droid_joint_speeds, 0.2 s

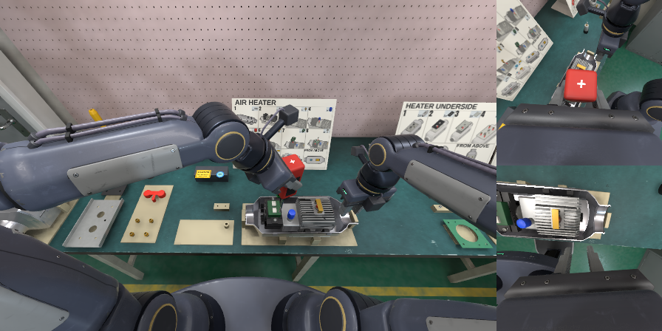R joints 12 -7 10 120 -21 67 -3, 309 -283 192, 0 0 -100, 16 -99 0, 30. L joints 0 10 56 107 -14 44 -9, 319 -99 330, 24 -60 -76, -93 -37 0, 42. Torso joints 517. Base. Head 0 49. Camera 48 -6 678, 66 0 -75, 0 -100 0

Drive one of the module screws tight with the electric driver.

[0.01, -0.01, -0.02, 0.00, 0.01, -0.01, -0.04, 0.73, -0.05, 0.03, -0.01, -0.01, -0.05, 0.01, 0.06, 0.71, 0.000, -0.002, -0.007, 0.00, 0.00, 0.00]
